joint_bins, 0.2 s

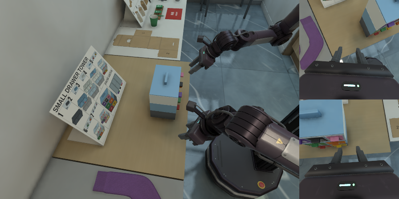R joints 2 21 -29 115 1 -77 -146, 510 -124 182, 57 0 -82, 0 -100 0, 44. L joints 29 61 -33 108 -63 -24 -98, 526 258 216, 44 -24 -86, -48 -88 0, 44. Torso joints 860. Base. Camera 584 577 812, 13 -59 -79, -98 -17 -4

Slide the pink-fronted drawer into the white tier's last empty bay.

100 118 169 143 101 133 117 102 128 128 128 127 128 128 127 102 128 128 128 128
